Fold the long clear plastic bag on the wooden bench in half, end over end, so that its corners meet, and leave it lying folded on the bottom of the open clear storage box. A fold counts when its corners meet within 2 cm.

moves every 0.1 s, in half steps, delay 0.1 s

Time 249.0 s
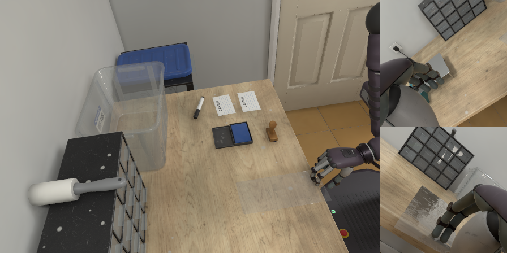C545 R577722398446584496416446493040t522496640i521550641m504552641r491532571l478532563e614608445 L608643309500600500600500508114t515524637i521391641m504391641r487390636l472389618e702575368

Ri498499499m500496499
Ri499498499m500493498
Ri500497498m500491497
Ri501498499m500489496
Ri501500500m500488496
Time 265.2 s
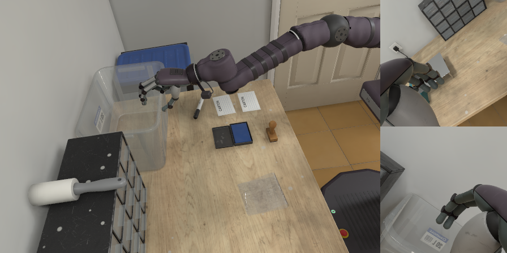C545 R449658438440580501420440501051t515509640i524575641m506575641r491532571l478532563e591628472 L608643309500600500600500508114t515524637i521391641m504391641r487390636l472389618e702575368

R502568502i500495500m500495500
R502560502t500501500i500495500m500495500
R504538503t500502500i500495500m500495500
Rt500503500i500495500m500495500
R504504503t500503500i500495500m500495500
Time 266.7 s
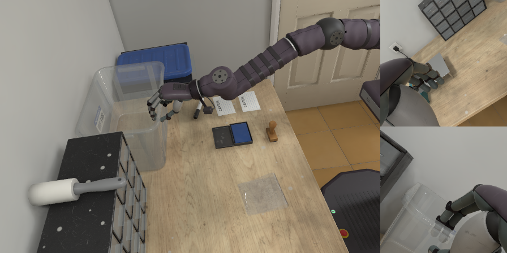C545 R448670438439579501421439502009t515525640i524550641m506550641r491532571l478532563e590631474 L608643309500600500600500508114t515524637i521391641m504391641r487390636l472389618e702575368

Rt500506500
Rt500502499i500499499m500498499
Rt501516495i498492496m499492495r500500498l500500498
Rt503530488i495486492m498485490r500500496l500500497
Rt504539482i494481489m498480487l500500497
Rr500500496l500500497
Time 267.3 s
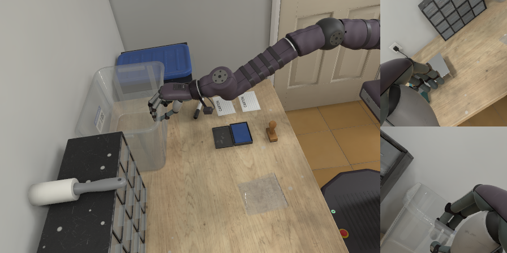C545 R448670438439579500421439501000t515532639i522546640m505546640r491532568l478532560e590631474 L608643309500600500600500508114t515524637i521391641m504391641r487390636l472389618e702575368

R505496507i496481489m500480487r500501496l500501497
R513494519501496504500t505535484l500501497
R524492533500492508500r500501497l500501497
R538492548500486512500r500501497l500501497
R545492551498482512500
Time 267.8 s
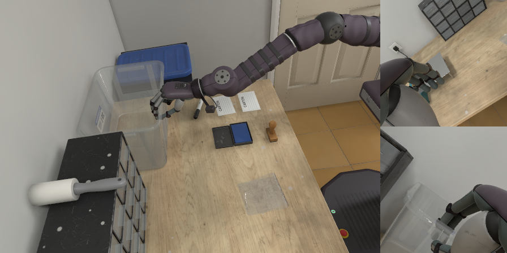C545 R451670442437577499423437498000t515533638i522546640m506546641r491534562l478533555e590626481 L608643309500600500600500508114t515524637i521391641m504391641r487390636l472389618e703575368

R544502539499480508500r500501497l499501497e504482617
R536500527497482504500e497514611
R527496517497486504500m498479486r500501498l499501498e492542608
R525506507500486502500e486576605
R523504508500486502500r500502499l500501500e485602603
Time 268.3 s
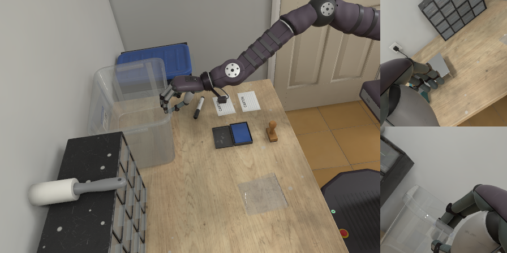C545 R458671446435575492425434490000t515534638i522546640m507547641r491535558l477535552e590627503 L608643309500600500600500508114t515524637i521391641m504391641r487390636l472389618e702575368

R521494520500488502500e491630604
R523490531498486502500e498650599
R524486545497484504500e509638593
R529486552497482504500e517594581
R537486554497478504500
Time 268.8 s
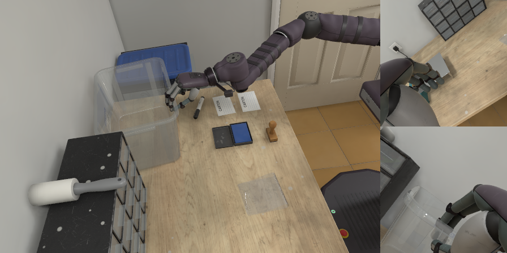C545 R462670449436576486426434484000t515534638i522546640m507546641r491537558l477536552e589647519 L608643309500600500600500508114t515524637i521391641m504391641r487390636l472389618e702575368

R548488548497472504500e535520582
R560490538497468504500e541514583
R565492531500468502500e540516577 Le498498500
R570492519500468502500e540512569
R570492507500472502500t504534485e536510558
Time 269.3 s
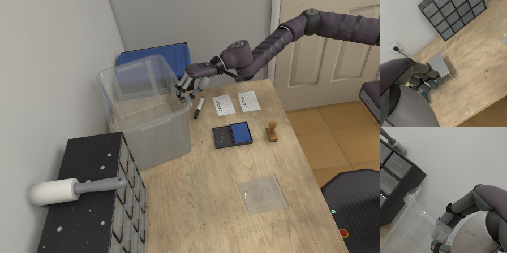C545 R472670458439575474431434470000t515533638i522547640m507546641r491537558l477536552e596653535 L608643309500600500600500508114t515524637i521391641m504391641r487390636l472389618e703576368

R566492496498476502500e530518546
R557492490497482504500
R541490489497488504500
hold
hold
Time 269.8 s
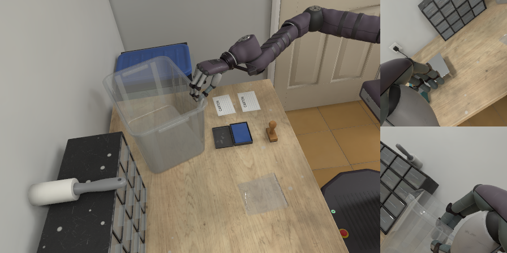C545 R483669457443575466436434462000t515533639i522547641m507545641r491537558l477536552e602655544 L608643309500600500600500508114t515524637i521391641m504391641r487390636l472389618e702575368

hold
R502496500497498504500
hold
hold
hold
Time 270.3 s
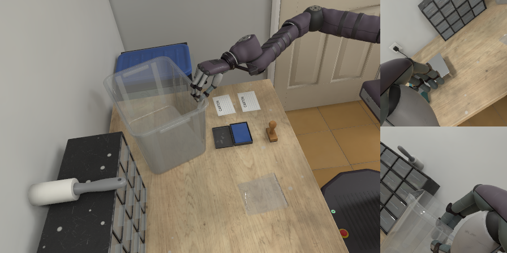C545 R483669456444575465436434461000t516533639i522547641m507545641r491537558l477536552e603655545 L608643309500600500600500508114t515524637i521391641m504391641r487390636l472389618e702575368

R504494501497498506500
hold
R514494490t502534485m498479486e500522500 Le498502500
R527494477e496530499
R538494460e498538498
R546494452497496504500e495538495
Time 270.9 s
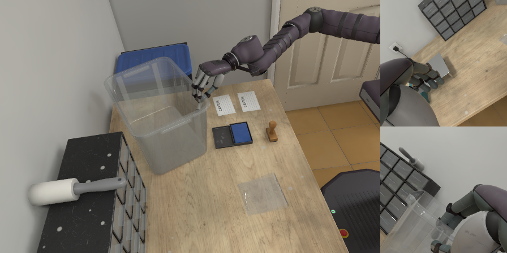C545 R486669453443574465437433461000t515533639i522547641m506545641r491537558l477536552e603657545 L608643309500600500600500508114t515524637i521391641m504391641r487390636l472389618e702575368

R547494446e494540491
R545494443e490536486
R544494441e487534481
R542494441497500504500e484530477
R542494441e484532475
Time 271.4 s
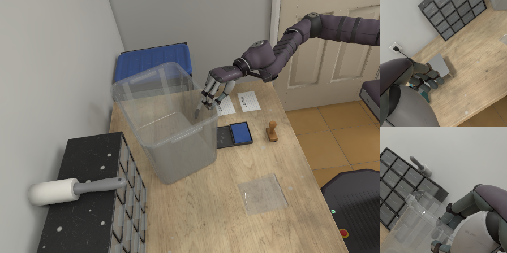C545 R494669442444574464437433461000t515533639i522547641m506545641r491537558l477536552e601662542 L608643309500600500600500508114t515524637i521391641m504391641r487390636l472389618e702575368

R540494438497502504500e481528470
R540494438e482530468
R538496438499502504500e480522466
R533494445500504500500e476506463
R527494452503508494500e476490463
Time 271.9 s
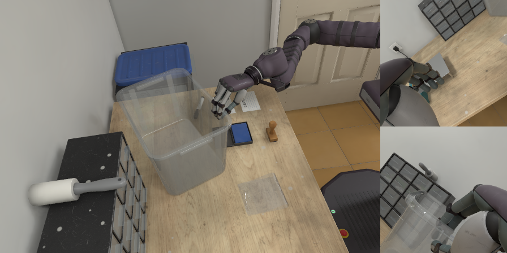C545 R501669430443575466436434462000t515533639i522547641m506545641r491537558l477536552e598665537 L608643309500600500600500508114t515524637i521391641m504391641r487390636l472389618e702575368

R522496461507510487500e474466463
R519496465510512481500e477438461 Le498498500
R516498468512512478500e477426459 Le498498502
R513496472512512480500e481430460
R512496482507508485500e486454465
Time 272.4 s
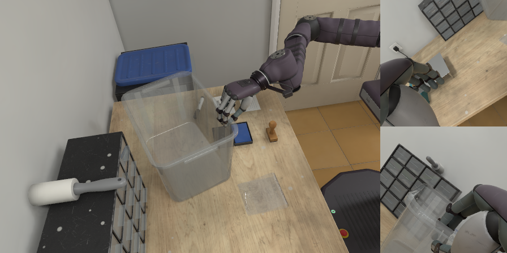C545 R505670423451584475425445463000t515533639i522546640m506545640r491537558l477536552e593654529 L608643309500600500600500508114t515524637i521391641m504391641r487390636l472389618e702575368

R508496491504506491500e492474478
Rt502534485i496482490m499480485e496492489
hold
hold
Ri495484492
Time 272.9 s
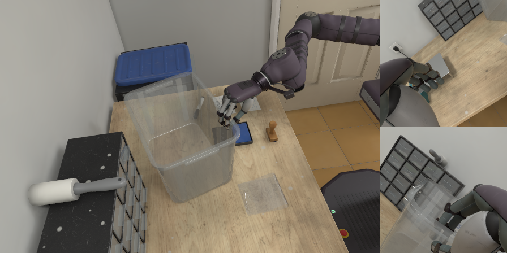C545 R505670421454586478422449464000t515533639i524545640m506544640r491537558l477536552e592652527 L608643309500600500600500508114t515524637i521391641m504391641r487390636l472389618e702574368

R502498500502500498500t501520493i497491496m499489493
Rt500502500i499499500m500499500
Rt499499500i497503500m500502500
Rt500497500i499504500m501504500
Rt500493499i500511499m500512499r500499502l500499502
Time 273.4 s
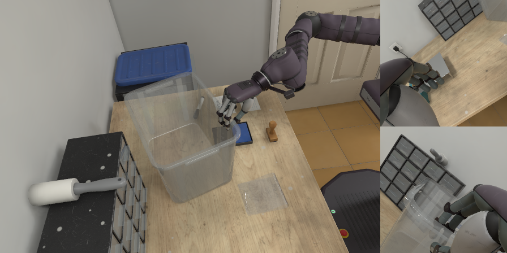C545 R506670421455587479421450464003t515530639i525548641m505547640r491537558l477536552e592651526 L608643309500600500600500508114t515524637i521391641m504391641r487390636l472389618e702574368

Rt500479499i500521499m501525499r500497507l500498505
Rt500482500i500520500m501520500r500496508l500498505
Rt500491501i499512501r500497508l500499506
Rt500501501r500499505l501499505
Rr500500504l501498504
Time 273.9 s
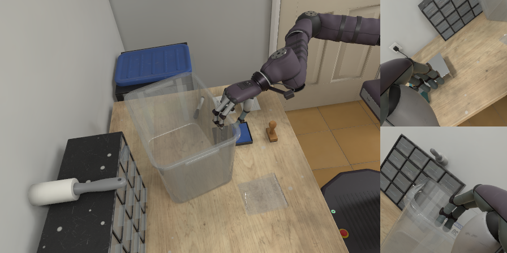C545 R505670421455587479421450464042t515512640i524569641m506570640r491532568l477533560e592651526 L608643309500600500600500508114t515524637i521391641m504391641r487390636l472389618e702574368

Rr500500502
Rl500499501
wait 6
R504488503
R502470502
R504446501
R504424499
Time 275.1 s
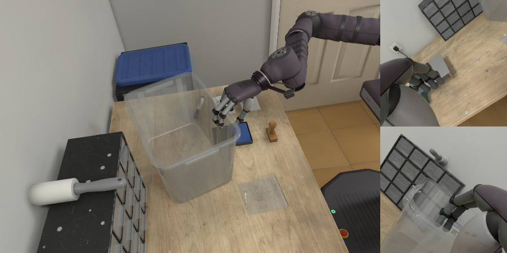C545 R505668421455587479421450464040t515514640i524569641m506570640r491532570l478531562e592648526 L608643309500600500600500508114t515524637i521391641m504391641r487390636l472389618e702574368

R520418492500502498500
R548430474502506490500e499444473
R578452456505512485500e497446463
R601476440508516477500e492446444
R615490432511518476500e490448433
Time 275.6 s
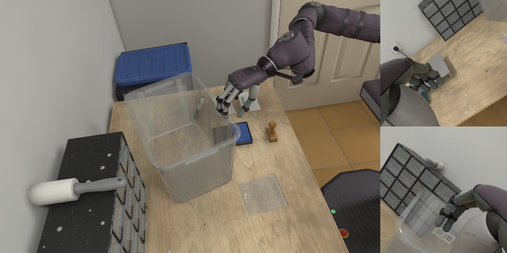C545 R513655417459589481417455466040t515514640i524569641m506570640r491532570l478531562e592638521 L608643309500600500600500508114t515524637i521391641m504391641r487390636l472389618e702575368

R622502427511518474500e490450423
R615522430511518472500e487466416
R596552435510518469500e484488413
R568586444510516467500e481514419
R537614454508514469500e480534433
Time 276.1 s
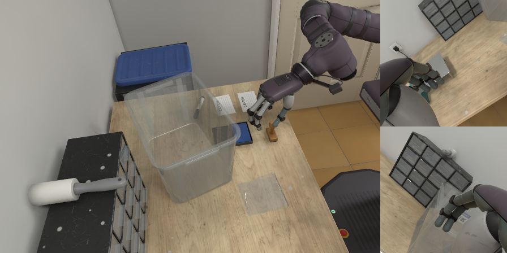C545 R535660403475597492407474475040t515514640i524569641m506570640r491532570l478531562e589632505 L608643309500600500600500508114t515524637i521391641m504391641r487390636l472389618e702575368

R515630464508512471500e480550443
R503638472507512473500e481560448
R501638474505510474500e484564454
R499634475505510474500e487564451
R498620477504508478500e491554460
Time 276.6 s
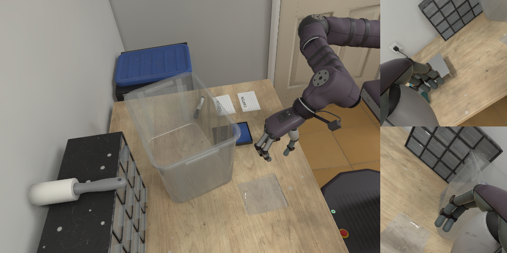C545 R539684397493600498402493482040t515514640i524569641m506570640r491532570l478531562e586641496 L608643309500600500600500508114t515524637i521391641m504391641r487390636l472389618e702575368

R499594484503506482500e494544466
R500564488502504488500e497532475
R501534496
hold
hold
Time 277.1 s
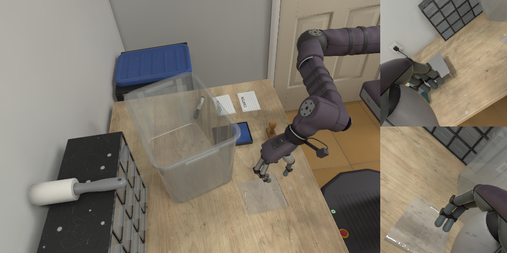C545 R539702393505600500401505486040t515514640i524569641m506570640r491532570l478531562e585649490 L608643309500600500600500508114t515524637i521391641m504391641r487390636l472389618e702575368

hold
hold
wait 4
R500498502t507484500i498491501m498491502
Ri499492501m497491502
Rt506485499i499492501m498491502
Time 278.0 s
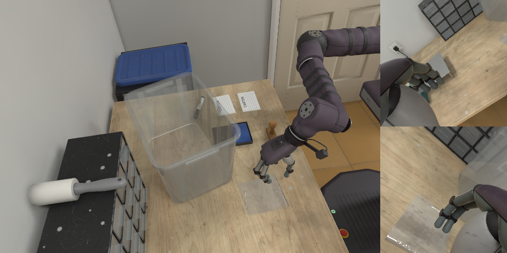C545 R539703393505600500401505486046t520502640i523563642m504563642r491532570l478531562e585650490 L608643309500600500600500508114t515524637i521391641m504391641r487390636l472389618e702575368

Ri499490499m500489499
Ri498489499m500488498
Rt500499500i499491498m500491498
hold
Ri500498500
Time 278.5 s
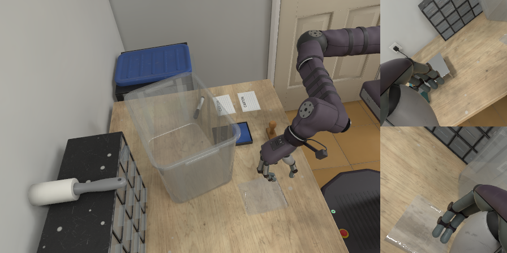C545 R539703393505600500401505486039t522496639i521550640m504550640r491532570l478531562e585650490 L608643309500600500600500508114t515524637i521391641m504391641r487390636l472389618e702575368

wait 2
R504518503
R504538503
R504558503
R502564502e499534496
R502558502e498536500
